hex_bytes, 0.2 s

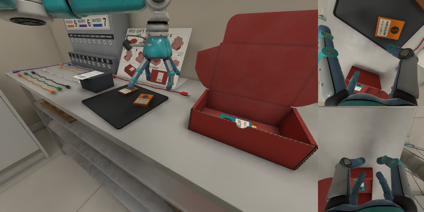R 376 112 105, 0 100 0, -97 0 -23, 40, tips 0 -26 123, 26 0 123, 0 27 123, -26 0 123. L -4 142 380, 0 100 0, -63 -1 77, 87, tips 0 51 123, 96 0 109, 0 -50 123, -95 0 110. Base. Head 31 32. Camera 1055, 0 52 85, 100 0 0

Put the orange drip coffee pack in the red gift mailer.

800800800800800800AF0800800800800800800800800800800800800824A2F7F080B8043CB4D4800800800800800800800800800800800800800800800800800
